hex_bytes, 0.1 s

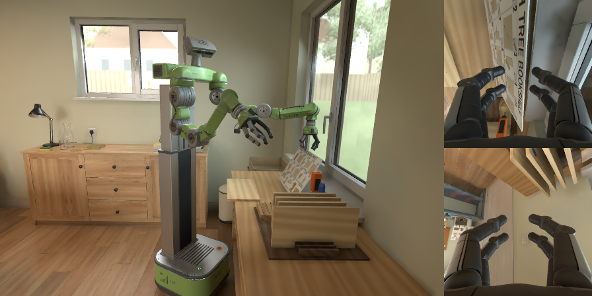R 175 177 1034, 57 64 -51, 67 0 74, 36, tips 18 -26 147, 18 26 147, -18 26 147, -18 -26 146. L 584 339 1673, 0 100 0, 100 0 0, 45, tips 18 30 146, 18 -30 146, -18 -30 147, -18 30 146. Base. Camera 1362, 0 20 98, 100 -1 0

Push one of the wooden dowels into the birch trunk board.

800800800800800800B738008008008008008008008008008008008008077FE7DC800800800A49800800800800800800800800800800800800800800800
